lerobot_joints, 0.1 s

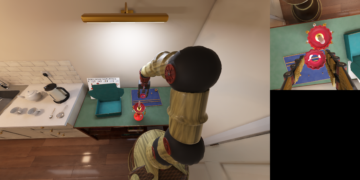R joints 12 0 22 114 0 44 15, 467 -90 397, 1 0 -100, 45 89 0, 55. Torso joints 414. Base. Camera 47 162 1080, 58 -24 -78, -38 -93 0
{"j1.pos": 11.8, "j2.pos": -0.1, "j3.pos": 21.7, "j4.pos": 113.9, "j5.pos": -0.1, "j6.pos": 43.9, "j7.pos": 15.1, "grip.pos": 41, "t1.pos": 414.3, "forward.pos": 0.0, "left.pos": 0.0, "turn_left.pos": 0.0}

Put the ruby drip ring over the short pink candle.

{"j1.pos": 8.2, "j2.pos": -2.7, "j3.pos": 21.9, "j4.pos": 116.5, "j5.pos": 0.0, "j6.pos": 44.3, "j7.pos": 14.7, "grip.pos": 35, "t1.pos": 414.3, "forward.pos": 0.0, "left.pos": -0.1, "turn_left.pos": 0.0}
